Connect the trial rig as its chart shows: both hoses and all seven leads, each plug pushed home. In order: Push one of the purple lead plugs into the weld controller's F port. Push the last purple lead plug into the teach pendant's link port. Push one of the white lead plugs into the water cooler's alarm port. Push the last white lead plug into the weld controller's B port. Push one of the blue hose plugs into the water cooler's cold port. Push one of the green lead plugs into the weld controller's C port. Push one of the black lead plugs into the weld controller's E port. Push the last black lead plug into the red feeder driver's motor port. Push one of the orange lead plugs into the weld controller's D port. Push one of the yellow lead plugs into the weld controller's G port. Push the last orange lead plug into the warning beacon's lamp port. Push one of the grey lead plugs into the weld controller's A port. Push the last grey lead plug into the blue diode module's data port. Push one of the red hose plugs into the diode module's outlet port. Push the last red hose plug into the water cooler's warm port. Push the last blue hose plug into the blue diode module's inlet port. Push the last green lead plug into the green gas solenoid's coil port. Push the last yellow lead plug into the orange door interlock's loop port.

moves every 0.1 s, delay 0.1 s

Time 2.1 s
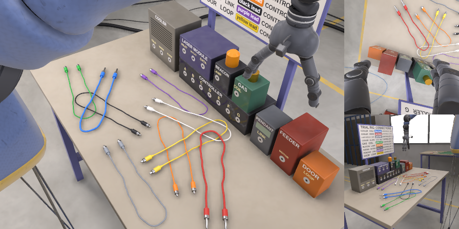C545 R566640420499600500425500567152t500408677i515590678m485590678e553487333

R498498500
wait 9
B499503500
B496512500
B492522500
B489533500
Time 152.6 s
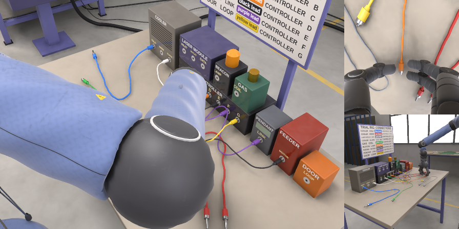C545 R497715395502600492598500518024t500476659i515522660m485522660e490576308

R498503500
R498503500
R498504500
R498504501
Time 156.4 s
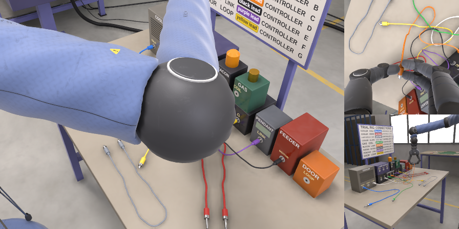C545 R507679430508600498526500597004t500484659i515509660m485512661e498568328

R510497554500464499500e509502541
R510498554500464499500e508500543
R511499554500467500500e507490544
R513500551501470500500e506479546
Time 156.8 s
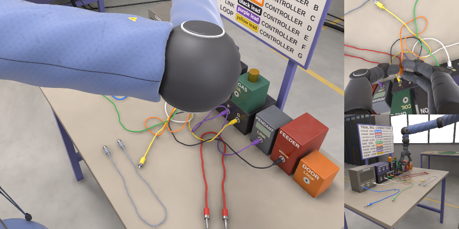C545 R512679455507600502472500596004t500484659i515509660m485512661e502566349

R514502544501475499500e504484541
R514504535501482499500e502497533
R514506525501488499500e500503522
R513507516501492499500
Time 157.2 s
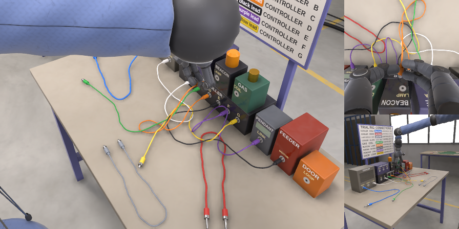C545 R519682471507600504444500583004t500484659i515509660m485512661e503562365

R508506508
R504505503
R501500502
hold
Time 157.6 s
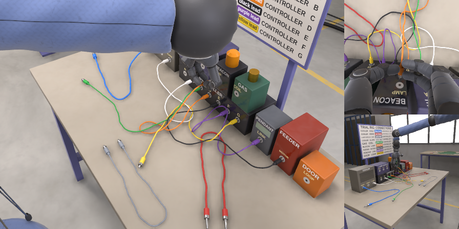C545 R522684474507600505442500581004t500484659i515509660m485512661e503563368

hold
hold
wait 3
R499498499
hold
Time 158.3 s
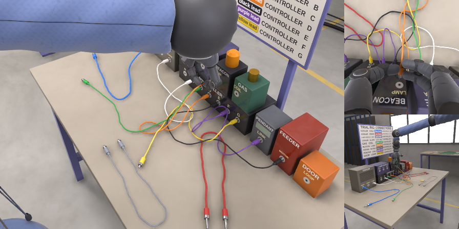C545 R522684474507600505442500581004t500484659i515509660m485512661e503563367

hold
R498498500
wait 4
R499498501
R501498502
R503498503
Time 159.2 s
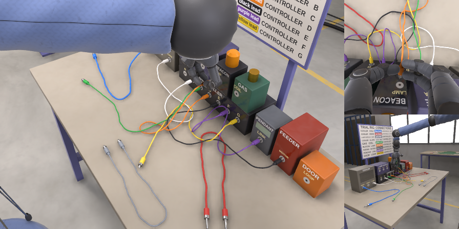C545 R522684474507600505442500581004t500484659i515509660m485512661e503563368

R503499503
R503499503500499500500
R503498503
R503498503
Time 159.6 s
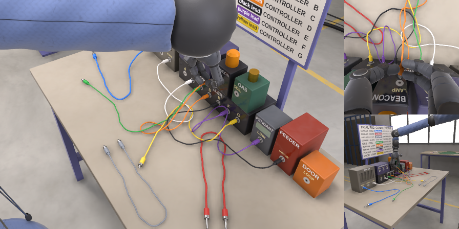C545 R524684476507600505441500581004t500484659i515509660m485512661e503563369

R502498503
R502498502
R502498502
R502498502
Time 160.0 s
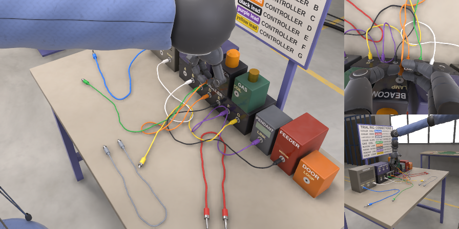C545 R526684477507600505441500581004t500484659i515509660m485512661e503563371

R502498502
R502498503
R503498503
R503498503
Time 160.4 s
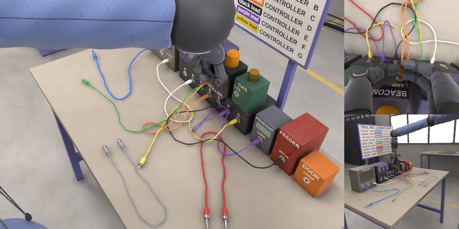C545 R527684478507600505441500581004t500485659i515509660m485512661e503563372

R504498504
R505498505
R505498505
R504498504
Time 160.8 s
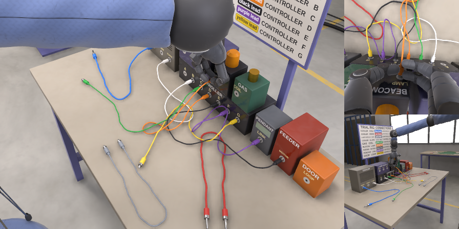C545 R528684478506600505441500581004t500485659i515509661m485512661e503563373

hold
hold
hold
R501497502t500513492i500491494m500488493
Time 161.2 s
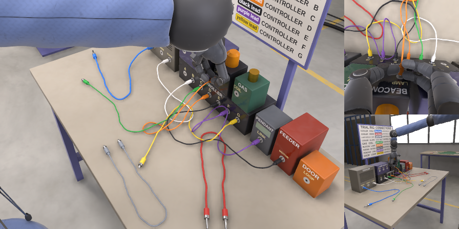C545 R528684478507600505441500581004t500485659i515509661m485512661e503564373

R499497500t500506496i500498497m500495496
R498496500t500496500i500508499m500505498
R498494500t500492500i500513500m500509499
R497491499t500491500i500512501m500511500
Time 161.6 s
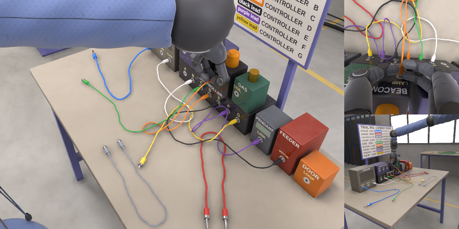C545 R529684479507600506441500581012t500481659i515516660m485516660e503563373

R495490497m500507501
R489487494499498500500t500498500
R482485489499495500500e501493490
R473488483500491500500e501493480
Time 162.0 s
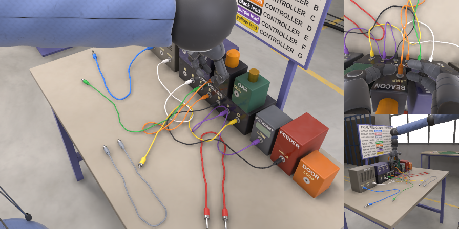C545 R524679476507600505438500579025t500476659i515523660m485523660e503560369

R464493478500487501500e500498472
R456497475500482501500e499499470
R451499472500478501500e499500469
R449499471500476501500e498500467
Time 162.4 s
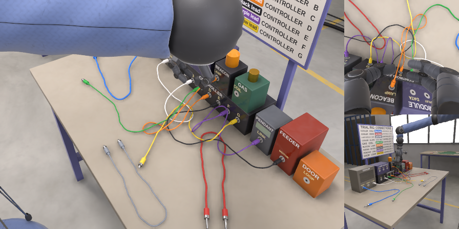C545 R506677465505600508420500559025t500476659i515523660m485523660e503558355

R448500470500474502500e498502470
R448498471500472502500e497498471
R448501471500472502500e496503475
R449501472500472502500e497502478
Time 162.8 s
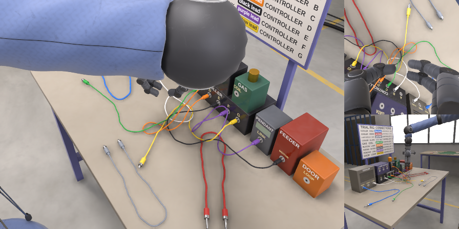C545 R484677451500600509402498522025t500476659i515523660m485523660e502558342

R449508471499472502500e497505482
R453517473499472502500e497512487
R459526477499474502500e498514492
R466539481499476502500e499518498
